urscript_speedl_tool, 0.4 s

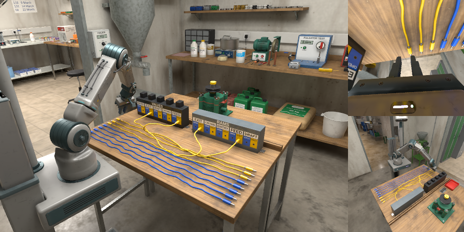R -354 592 1418, -35 87 35, -72 -1 -69, 22. Base. Camera 664, -1 41 91, 100 4 0

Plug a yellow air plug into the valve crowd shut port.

speedl(in_tool([-0.038, 0.020, 0.057, -0.11, -0.01, -0.19]), a=5)
rq_move(203)
set_base([0.000, 0.000, 0.000])
